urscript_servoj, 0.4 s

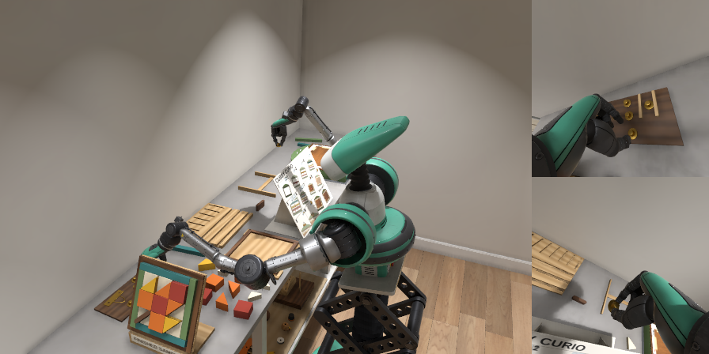R joints 75 58 -19 94 57 -106 21, 530 -417 348, 0 0 -100, 98 -19 0, 2, tips 16 34 125, 16 58 126, 6 44 67, -10 42 60, -22 41 54. L joints 69 29 -43 59 29 -71 40, 717 308 67, 0 -1 -100, -92 -38 0, 13, tips 15 -27 125, 15 -67 126, 6 -43 74, -10 -40 66, -21 -39 59. Torso joints 221. Base. Camera -211 1343 1089, 38 -82 -43, -91 -42 0
servoj([1.3068, 1.0187, -0.3339, 1.6449, 0.9882, -1.8563, 0.3698]) # right
rq_move(250) # right
set_thumb([0.016, 0.034, 0.125]) # right
set_index([0.016, 0.058, 0.126]) # right
set_middle([0.006, 0.044, 0.067]) # right
set_ring([-0.010, 0.042, 0.060]) # right
set_little([-0.022, 0.041, 0.054]) # right
servoj([1.2000, 0.5108, -0.7512, 1.0280, 0.5016, -1.2329, 0.6946]) # left
rq_move(219) # left
set_thumb([0.015, -0.027, 0.125]) # left
set_index([0.015, -0.067, 0.126]) # left
set_middle([0.006, -0.043, 0.074]) # left
set_ring([-0.010, -0.040, 0.066]) # left
set_little([-0.021, -0.039, 0.059]) # left
set_torso([0.221])
set_base([0.000, 0.000, 0.0000])

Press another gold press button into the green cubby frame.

rq_move(255) # right
set_thumb([0.016, 0.040, 0.123]) # right
set_index([0.017, 0.053, 0.124]) # right
set_middle([0.006, 0.044, 0.066]) # right
set_little([-0.021, 0.041, 0.053]) # right
servoj([1.1884, 0.5076, -0.7520, 1.0135, 0.4969, -1.2100, 0.6941]) # left
rq_move(220) # left
set_index([0.016, -0.066, 0.126]) # left
set_middle([0.006, -0.044, 0.074]) # left
